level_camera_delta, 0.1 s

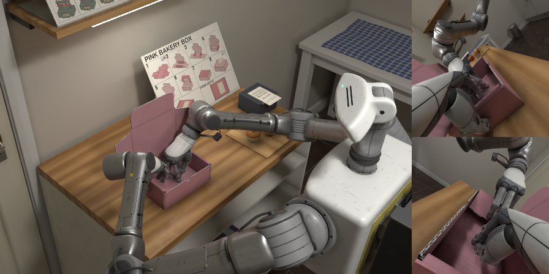R -59 1163 1238, -5 100 -5, -73 -7 -68, 0, tips 18 46 130, 27 55 136, 7 53 134, -11 44 66. L -133 1128 1163, -3 96 27, -69 17 -70, 45, tips 14 -22 134, 25 -84 135, 6 -82 135, -11 -44 67. Base. Camera 2040, 2 62 78, 100 -3 0

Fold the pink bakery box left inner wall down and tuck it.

R501513503501500499500t500500500i501505501m500500500r500500499 L498504499501500499482t499491498i500504499m500504499r500499499 B500500500
